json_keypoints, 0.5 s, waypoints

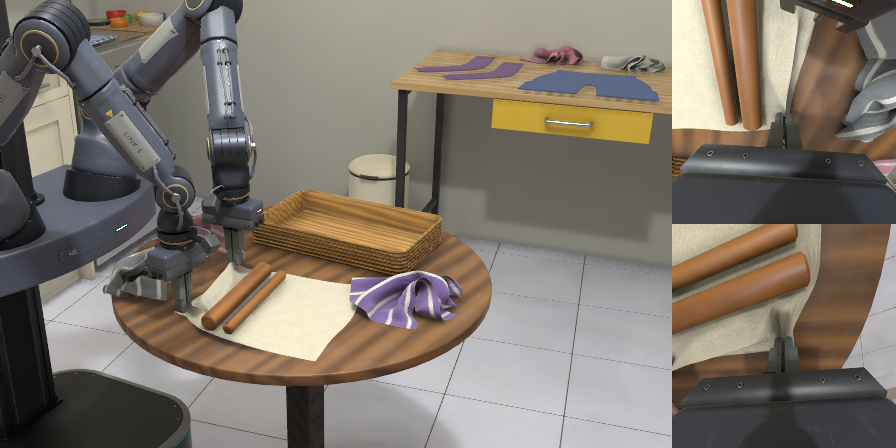R 431 -77 13, 0 0 -100, -13 -99 0, 2. L 442 79 43, 0 0 -100, -100 -6 0, 2. Camera 1275 -1134 731, -42 82 -39, 89 45 0
{"right": {"points": [430.5, -77.2, 133.3, 432.2, -66.5, 13.3, 429.3, -88.3, 13.3]}, "left": {"points": [441.8, 78.6, 163.5, 431.4, 78.4, 43.4, 453.3, 79.8, 43.5]}}

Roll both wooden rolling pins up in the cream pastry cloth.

{"right": {"points": [432.2, -83.4, 144.9, 436.2, -72.7, 25.0, 434.6, -93.3, 24.9]}, "left": {"points": [445.6, 78.8, 166.7, 435.6, 78.4, 46.7, 456.1, 79.7, 46.7]}}
